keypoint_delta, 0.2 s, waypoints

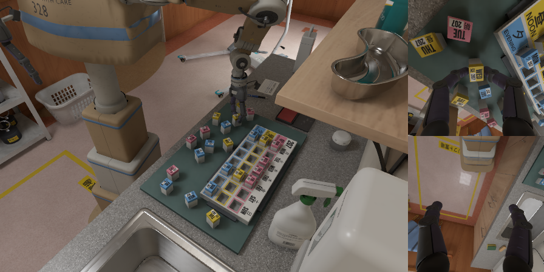R -492 366 601, 0 100 0, 94 0 -35, 126, tips 0 -74 146, 0 74 147. L 139 673 793, 4 99 -13, 35 -14 -93, 23, tips 0 20 146, 0 -20 147. Base. Camera 1640, 1 70 71, 100 -1 0

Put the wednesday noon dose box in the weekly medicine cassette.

R500500500500500500500500500 L504467468499503519506498486t500493497i500513495 B500500500
